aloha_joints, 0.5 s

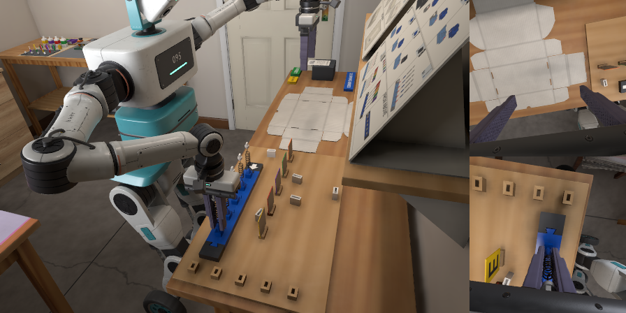R joints 91 67 -103 122 -97 79 -37, 373 -290 64, 0 0 -100, -100 -3 0, 15. L joints 122 58 -106 89 -73 102 -149, 466 362 284, 0 0 -100, 0 -100 0, 128. Torso joints 360. Base. Camera 692 -838 700, -35 75 -56, 93 37 -8
[2.133, 1.018, -1.850, 1.561, -1.281, 1.778, -2.606, 1.00, 1.580, 1.174, -1.798, 2.123, -1.685, 1.385, -0.644, 0.11, 0.360, 0.000, 0.000, 0.000]

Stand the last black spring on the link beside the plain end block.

[2.133, 1.016, -1.849, 1.560, -1.281, 1.778, -2.606, 1.00, 1.554, 1.168, -1.808, 2.114, -1.710, 1.360, -0.643, 0.00, 0.359, 0.000, 0.000, 0.000]
